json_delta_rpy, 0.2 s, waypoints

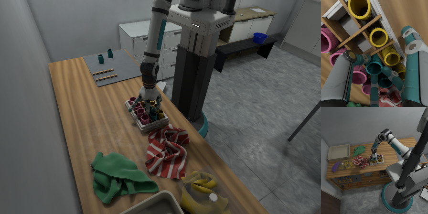R 558 192 71, 0 0 -100, 23 97 0, 36, tips 0 -26 146, 89 -29 145, 15 21 146, -16 21 146, -97 -32 142. Base. Camera 1054 738 769, -54 -50 -68, -71 70 5

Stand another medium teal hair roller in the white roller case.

{"arm": {"position": {"x": 0.1, "y": 0.5, "z": 6.4}, "grip": 0.30, "thumb": {"thumb_x": 0.0, "thumb_y": -5.0, "thumb_z": 0.5}, "index": {"index_x": 12.1, "index_y": -4.0, "index_z": -7.1}, "middle": {"middle_x": 3.1, "middle_y": 4.1, "middle_z": 0.0}, "ring": {"ring_x": -2.6, "ring_y": 4.1, "ring_z": 0.0}, "little": {"little_x": -9.0, "little_y": -3.0, "little_z": -6.5}}, "base": {"forward": -0.1, "left": 0.2, "turn_left": 0.0}}
